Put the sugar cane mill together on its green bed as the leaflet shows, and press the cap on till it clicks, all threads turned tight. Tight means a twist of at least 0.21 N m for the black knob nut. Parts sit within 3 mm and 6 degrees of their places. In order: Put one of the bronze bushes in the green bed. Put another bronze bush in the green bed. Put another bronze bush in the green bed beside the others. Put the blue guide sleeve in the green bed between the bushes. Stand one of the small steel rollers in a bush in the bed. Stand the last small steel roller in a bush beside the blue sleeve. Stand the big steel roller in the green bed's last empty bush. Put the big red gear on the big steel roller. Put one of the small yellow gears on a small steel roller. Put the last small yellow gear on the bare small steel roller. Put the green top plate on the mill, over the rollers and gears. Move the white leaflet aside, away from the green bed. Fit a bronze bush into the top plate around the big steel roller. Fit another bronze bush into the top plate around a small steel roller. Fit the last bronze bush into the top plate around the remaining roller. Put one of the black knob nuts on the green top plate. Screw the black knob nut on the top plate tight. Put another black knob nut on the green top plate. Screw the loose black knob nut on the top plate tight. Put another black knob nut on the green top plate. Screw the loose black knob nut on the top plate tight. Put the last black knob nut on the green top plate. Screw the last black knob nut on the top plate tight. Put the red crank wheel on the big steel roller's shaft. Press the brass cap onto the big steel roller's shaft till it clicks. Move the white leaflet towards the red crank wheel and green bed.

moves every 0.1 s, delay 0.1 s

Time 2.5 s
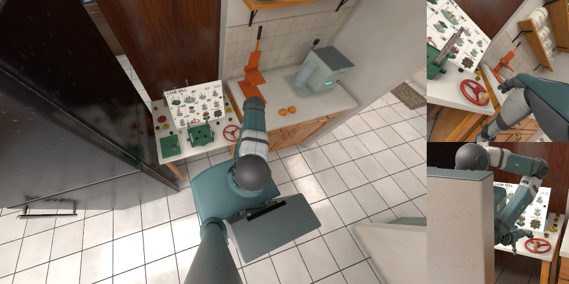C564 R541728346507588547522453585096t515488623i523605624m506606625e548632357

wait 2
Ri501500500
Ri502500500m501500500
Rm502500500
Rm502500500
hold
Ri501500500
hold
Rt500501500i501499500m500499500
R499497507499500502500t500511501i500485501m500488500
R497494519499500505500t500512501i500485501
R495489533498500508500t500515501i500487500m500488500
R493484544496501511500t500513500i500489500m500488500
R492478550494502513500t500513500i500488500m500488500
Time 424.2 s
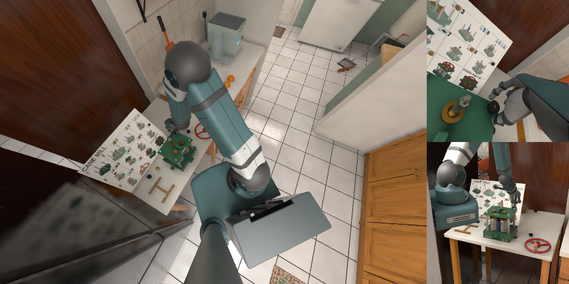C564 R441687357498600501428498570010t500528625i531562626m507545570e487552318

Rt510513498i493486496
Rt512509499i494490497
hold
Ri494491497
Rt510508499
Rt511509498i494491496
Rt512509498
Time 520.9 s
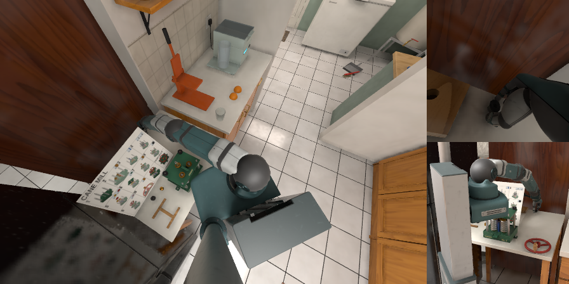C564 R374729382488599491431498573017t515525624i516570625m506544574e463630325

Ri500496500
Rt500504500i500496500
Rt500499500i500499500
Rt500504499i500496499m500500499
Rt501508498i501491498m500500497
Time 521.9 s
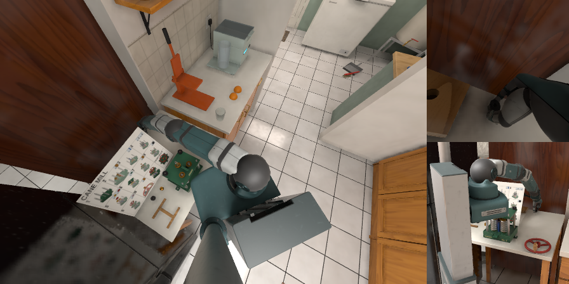C564 R374729382488599491431498573011t515529624i515565625m506544569e463630325

Rt501511497m500500497
hold
Rm500500497
hold
hold
R500491500m500501498
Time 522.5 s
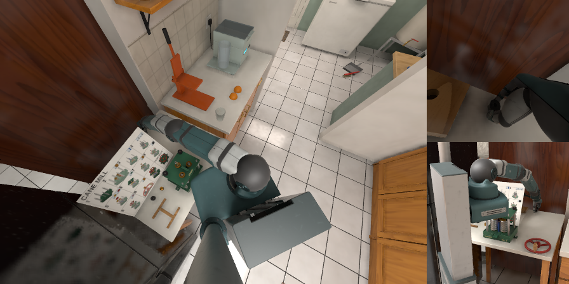C564 R374729382488599491431498573011t515529624i515565625m506544565e463630325

R500481500
R501467500499501500500
R504458499
R511452497497502498500
R519452493495503497500
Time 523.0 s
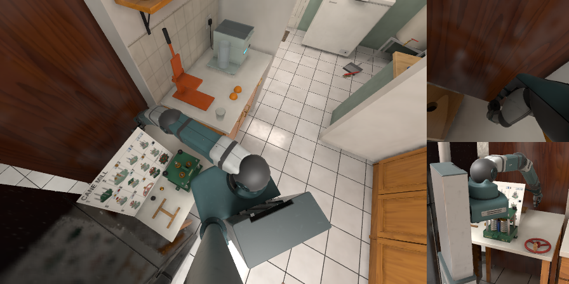C564 R375715381488599491432498573011t515529624i515565625m506545563e462615326

R528456490493505496500
R536460488493506495500
R542466486494506496500
R545470485496505497500
R547475483498503498500
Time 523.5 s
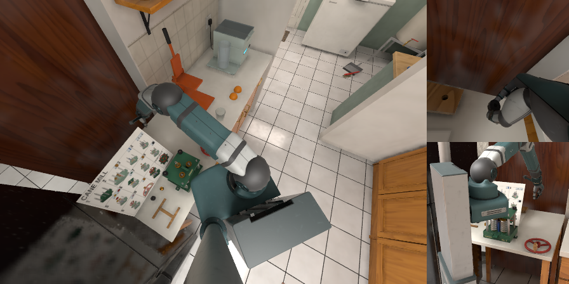C564 R392694375491598482439509579011t515529624i515565625m506545563e467584325

R548477482501502500500
R549479482502501501500t499511497
R550480482503501501500
R548482483503501501500
R545483484503501501500
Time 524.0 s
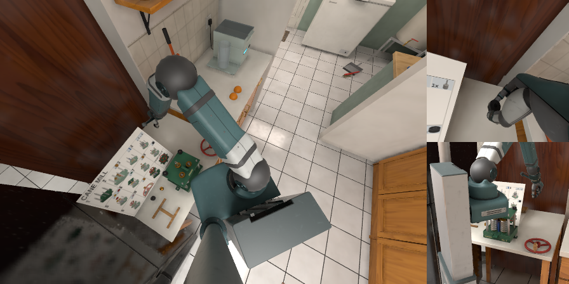C564 R416683366489598486442505581011t515529624i515565625m506545563e479560319

R538486486503501501500
R530489489502501501500
R518494494
hold
hold
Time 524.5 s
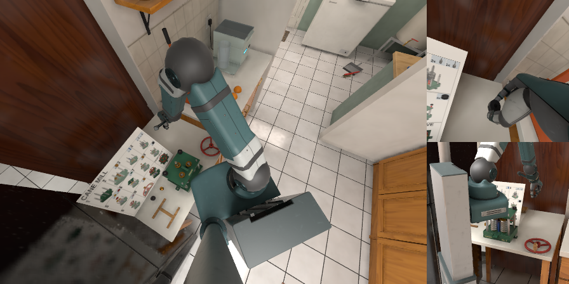C564 R431677361487599490443500582011t514529624i515565625m506545563e489549315

hold
hold
B492500500
B478500500
B461500500
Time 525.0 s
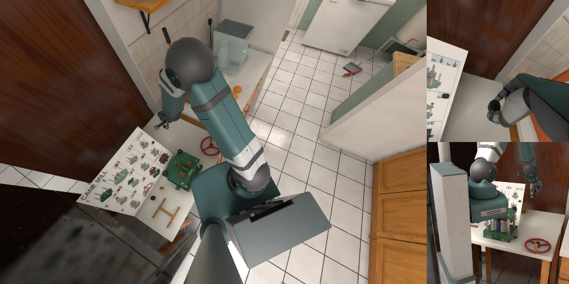C564 R431677360487599489443501582011t514529624i515565625m506545563e489549314

B450500500
B443500500
B442500500
R500501501500500500500 B445500500
B454500500
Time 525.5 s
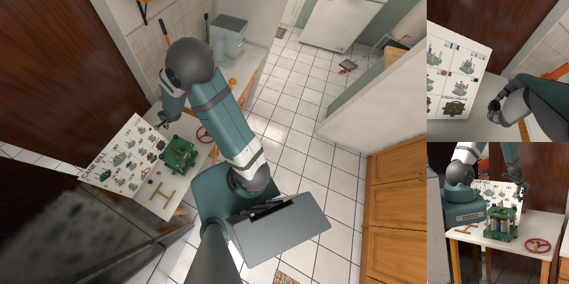C564 R431677361487599490443501582011t514529624i515565625m506545563e488549317

B468500500
B484500500
hold
hold
hold
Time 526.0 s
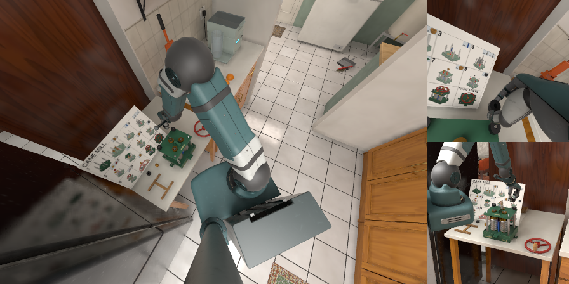C564 R431677361487599490443501582011t514529624i515565625m506545563e489549314

hold
hold
R500500501
hold
hold
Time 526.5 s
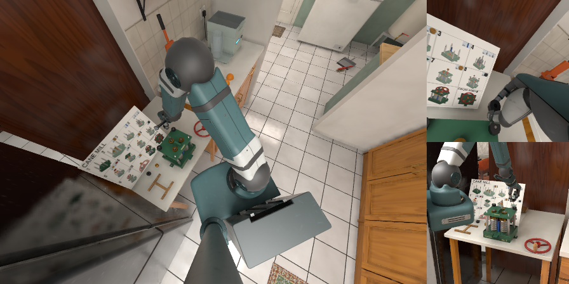C564 R431677361487599490443501582011t514529624i515565625m506545563e489549314

R510498496
R520496492500501500500
R532496488500503500500
R540496485501503500500
R544498484501504500500
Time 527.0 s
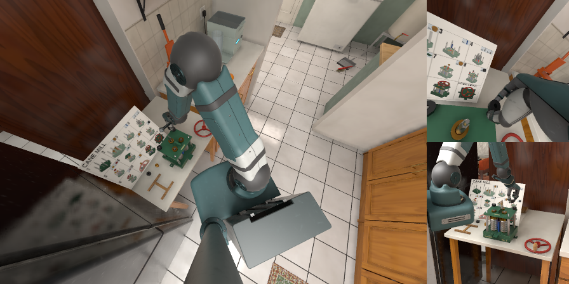C564 R442676356487599491446500584011t514529624i515565625m506545563e495545312

R544500485501504500500
R541502486501504500500
R537504487501504500500t501511497
R527508491501503500500
R517512495
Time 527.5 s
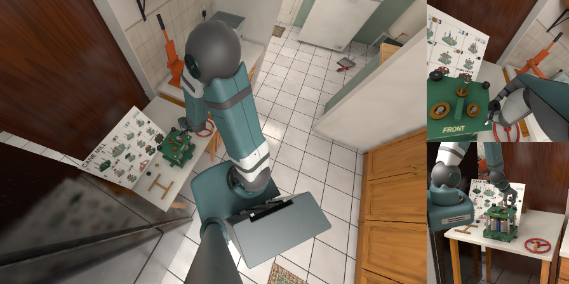C564 R461676350485599494451498587011t514529624i515565625m506545563e501541311

R508512498
R503508500
hold
R501501501500500500500
hold
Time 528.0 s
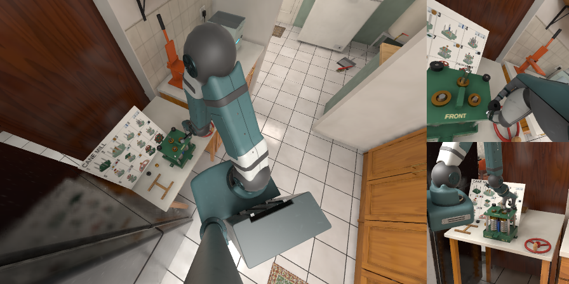C564 R464680349486599495452498588011t514529624i515565625m506545563e499543314

hold
hold
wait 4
R500503499
R500505499
R500507500
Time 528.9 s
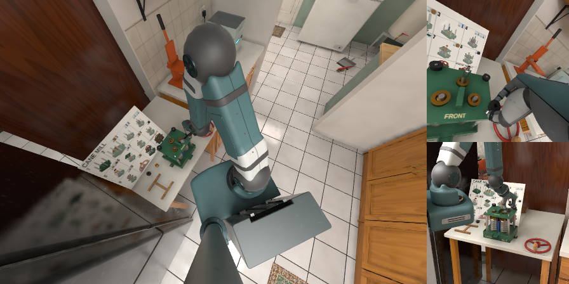C564 R464681349486599495452498588011t514529624i515565625m506545563e499544315

R500508500
R500508500
R500508500
R500506500
R500504500
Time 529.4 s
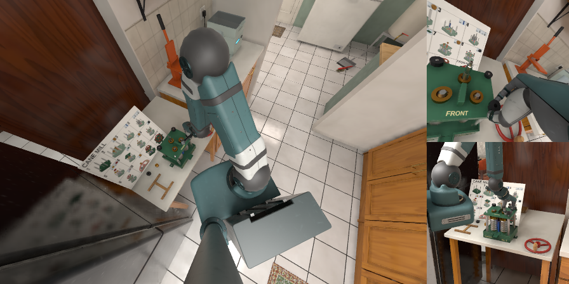C564 R464685349486599495452498588011t514529624i515565625m506545563e496548318

R500502500
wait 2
Rt501508498i501492498
Rt500503499i500497499
Rt500499500i500501500
Rt500497500i500503500
Rt500496500i500504500
hold
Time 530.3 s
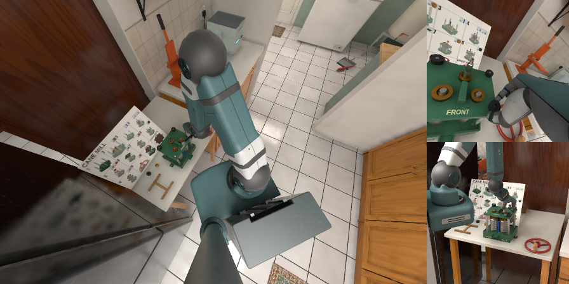C564 R464686349486599495452498588014t514527624i515567625m506545563e496548319

Rt500497500m500499503
Rt501498500i500501500m500499507
Ri500501500m500498507
Rm500499507
Rm500500505
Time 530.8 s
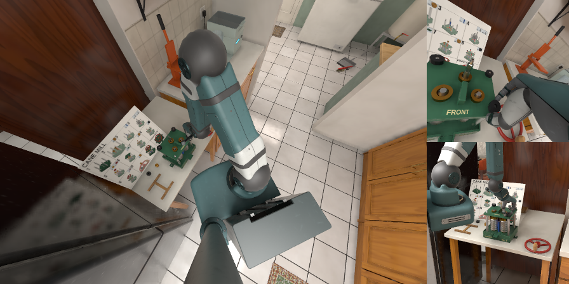C564 R464686349486599495452498588019t515523624i515571625m506543569e496548319

R500500500500497497500m500500502
R500500500501494495500m500501502
R499499500502491493500
R498499500504489493500
R499500500504489494500
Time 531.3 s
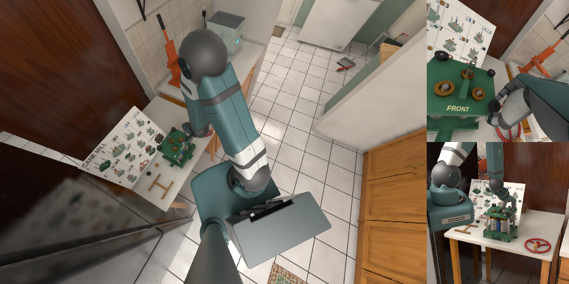C564 R464686349492600495446500584019t515523624i515571625m507543573e496547318

R499500499504491495500
R499500499502494497500
hold
hold
hold
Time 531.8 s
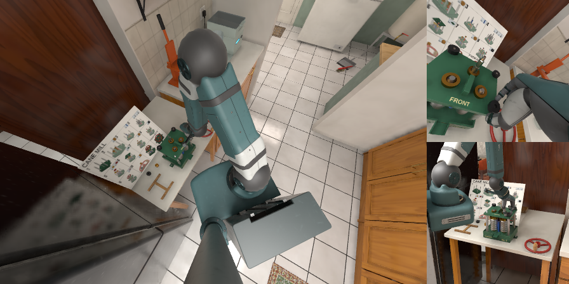C564 R463686349500600500435500576019t515523624i515571625m507544574e496547317

Rt500504500i500495500
hold
hold
Rt500503500i500495500
Ri500495500
Rt500503500i500495500
